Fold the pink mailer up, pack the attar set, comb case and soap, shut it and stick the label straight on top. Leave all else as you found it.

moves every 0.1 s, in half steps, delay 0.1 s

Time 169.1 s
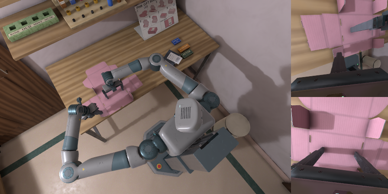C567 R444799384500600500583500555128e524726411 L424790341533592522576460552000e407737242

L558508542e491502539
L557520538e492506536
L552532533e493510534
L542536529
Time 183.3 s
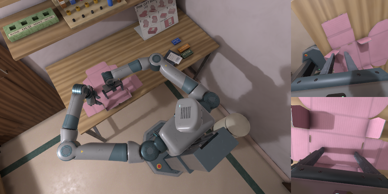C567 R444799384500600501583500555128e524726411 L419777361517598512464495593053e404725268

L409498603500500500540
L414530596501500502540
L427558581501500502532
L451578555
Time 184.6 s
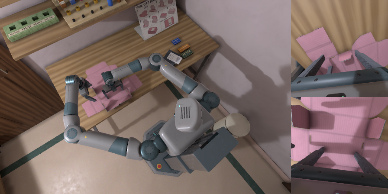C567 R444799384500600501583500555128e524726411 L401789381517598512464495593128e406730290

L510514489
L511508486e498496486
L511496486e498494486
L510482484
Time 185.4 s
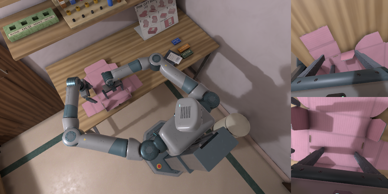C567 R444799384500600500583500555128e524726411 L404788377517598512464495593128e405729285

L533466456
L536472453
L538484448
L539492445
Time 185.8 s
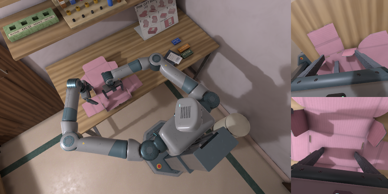C567 R444799384500600500583500555127e524726411 L408783371516598513463494593128e404727279

L539500445491502495500
L536506449487500491500
L533510456481500487500
L531512462478496486500
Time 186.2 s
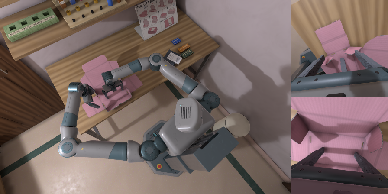C567 R444799384500600501583500555127e524726411 L413781364517598512464495593128e404727272

L527512477476486487500
L525512488477474488500e502492528
L521516502479466492500e502494528
L519520507485462496500
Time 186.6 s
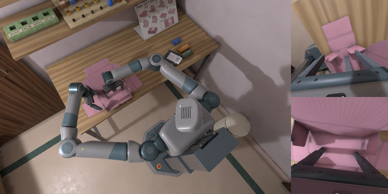C567 R444799384500600501583500555127e524726411 L417781360522597506459504591127e404726272

L512526508495472502500
L507530506502482505500
L499530507
L493526510496496500491
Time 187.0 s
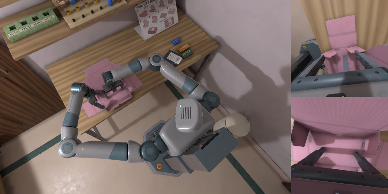C567 R444799384499600501583500555127e524726411 L420781361520598509445503583127e404725271

L491524515
L488524521492498497486
L489526518496500500500
L487528519499500503486
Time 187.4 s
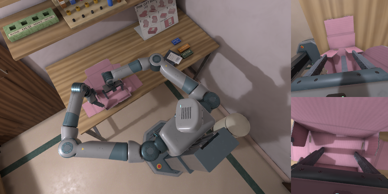C567 R444799384500600501583500555127e524726411 L418781363519598510443503582104e404726273

L489532518502500504500
L490530516502500504484
L492532512501500502500
R503518501 L496530506498500501483
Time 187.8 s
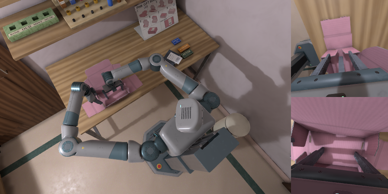C567 R444799384500600501583500555127e524726411 L416782365517598512443500582073e404726273

R503492501 L498532505
R504456500 L499530503497500499487
R505414502
R506376504500500500492
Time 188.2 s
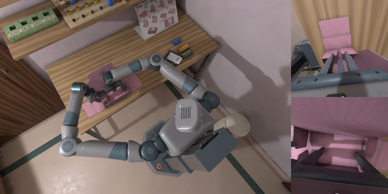C567 R444798384500600500583500555128e524726411 L416784366517598513443499582041e404727273

R519368513
R538380526500500500470
R565414547
R592450566498500501475
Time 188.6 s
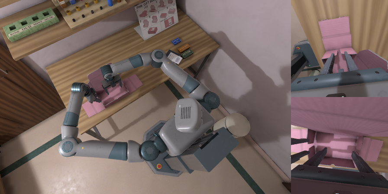C567 R446780385500600501583500555096e527715412 L416784366517598514443499582041e404727273

R608480578
R617494583499498498476
R618500585
R620504584499498498485
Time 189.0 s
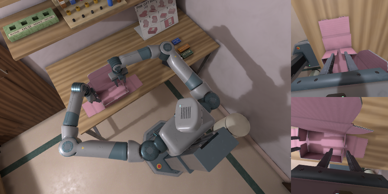C567 R461773396499600500583501555047e541711425 L416784366517598513443499582041e404727273

R618514585e619508573
R617528583499500498491
R615542579
R611558575499500498495
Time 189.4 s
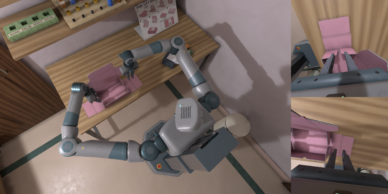C567 R479775409499600500583501556023e559712436 L416784366517598513443499582041e404727273

R596576566
R578592555
R551596536
R529588520
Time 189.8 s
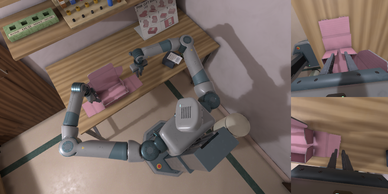C567 R494785419499600500583501556018e576719444 L416784366517598513443499582041e404727273

R512562508
hold
hold
hold
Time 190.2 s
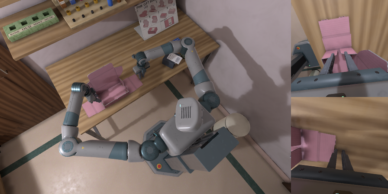C567 R498796422500600500583500556018e579726446 L416784366517598513443499582041e404727273

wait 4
R498502501
R496502502
hold
hold
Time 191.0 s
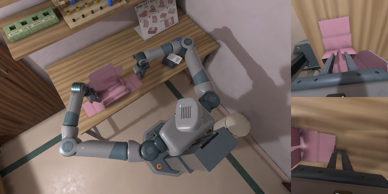C567 R497797422500600500583500556018e579726446 L416784366517598513443499582041e404727273

hold
hold
R497512503500486500500 L503524503
R491522504500474500500 L504526505
R486522502499474498500 L507528506
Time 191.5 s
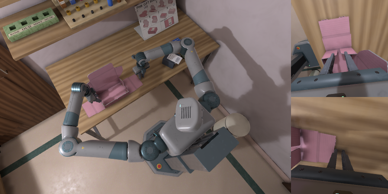C567 R497798422500600500581500559018e579726446 L416784366517598513443499582041e404727273

R483516497 L507530506496500500489
R487506495
R491500495503498503500
R493496494511504510500
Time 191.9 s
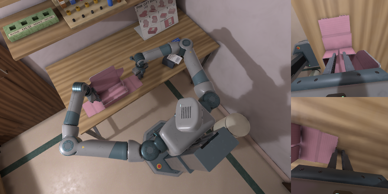C567 R496800422501600500575499566016e577728445 L417785367517598512443499582028e404727274

R493490494522510519500e514478502
R494476492527520525500e519468502
R493458490525526526500e519464502
R492438486507524521500
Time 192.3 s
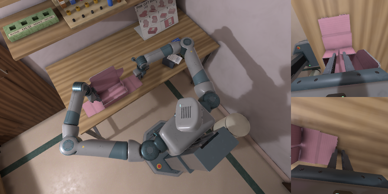C567 R495798422493599511579498561017e578725445 L417785367517598512443500582028e404727274

R486424484488520512500
R477418479468510508500 L500522500498500501500
R467420476458500508500
R455438470455490516500
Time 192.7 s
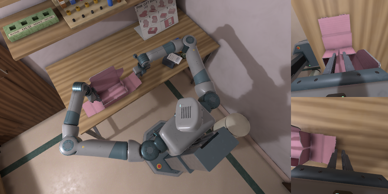C567 R493787420488599507585507553017e580721445 L417785367517598512443500582028e404727274

R447462465456484524500
R449508464464486532500
R452548467469492534507
R462566474475498531500
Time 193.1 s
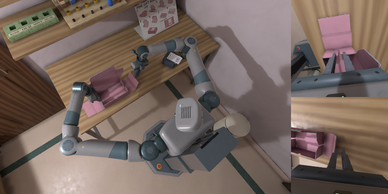C567 R486783415477596484579528555017e583724446 L417785367517598513443499582028e404727274

R468560477478500530519
R470532478480500529500
R467504476478500530519
R457476469478500530500
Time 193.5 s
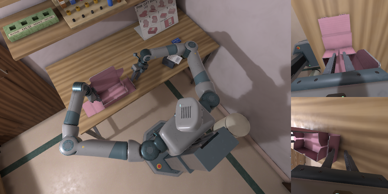C567 R481791411462589474573546551053e588737448 L417785367517598513443499582028e404727274

R448462462479500527513e499524498
R437462454487500519500
R433470449
R435484453
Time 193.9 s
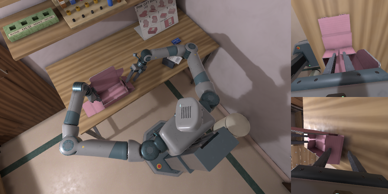C567 R473786406451580466566560546070e589742448 L417785367517598513443499582028e404727274

R443494458
R461500472
hold
hold
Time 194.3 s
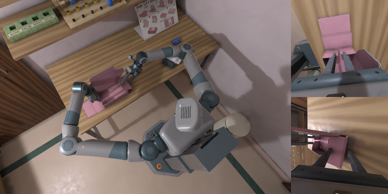C567 R465785400450579465565561546070e580741446 L417785367517598513443499582028e404727274

hold
hold
R494498496
R488494492500500500488
R483492488
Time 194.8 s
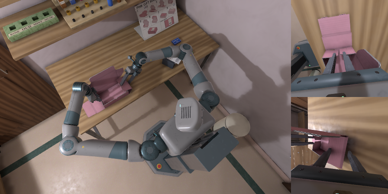C567 R464785399450579465565561546065e579742446 L417785367517598513443499582028e404727274

R481494487500500500478
R483500488506500493500
R486506489510500484493
R490514492517500475500
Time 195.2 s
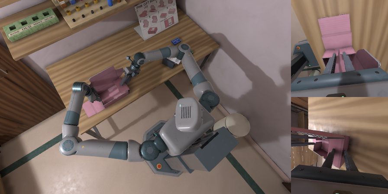C567 R462784398451580466566560546032e576741445 L417785367517598513443499582028e404727274

R490518492523500468500
R492524493527500463500
R493528494530498460506
R497530497531500457500
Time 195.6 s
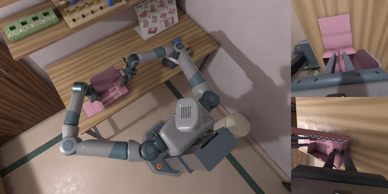C567 R460786397465590475574543552032e565734441 L417785367517598513443499582028e404727274

R497534497531500457500
R500534500531500457500
R501536502531500457500
R503538503531500457500
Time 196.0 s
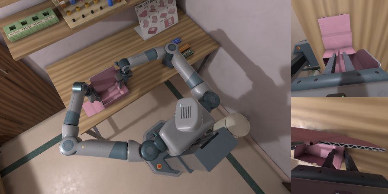C567 R459791396486599490581517557037e550726433 L417785367517598513443499582028e404727274

R507536506529500463500
R510526507522500472500
R513514509513500485496
R513504509506500493500
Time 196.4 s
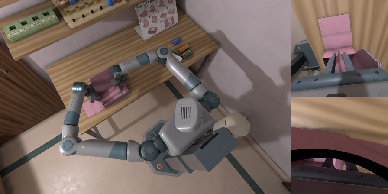C567 R460796396505600503582494558037e537723424 L417785367518598513443499583028e404727274

R514502511503500497490
R516500510
R517502512503500497490
R513504509503500497490
